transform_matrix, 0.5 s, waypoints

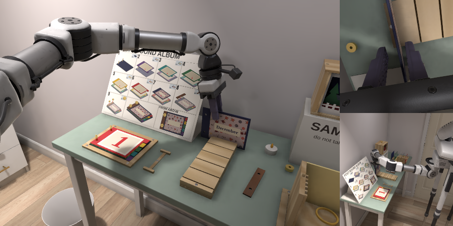R 791 -263 112, -6 -26 -96, -98 17 1, 26. Base. Camera 131 -333 468, 83 29 -48, 34 -94 1
matrix: -0.164 -0.985 -0.057 0.791 -0.950 0.173 -0.258 -0.263 0.264 0.012 -0.964 0.112; gripper: 0.026
base: 0.000 0.000 0.000

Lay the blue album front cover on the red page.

matrix: -0.160 -0.986 -0.055 0.792 -0.951 0.169 -0.258 -0.262 0.264 0.011 -0.964 0.111; gripper: 0.000
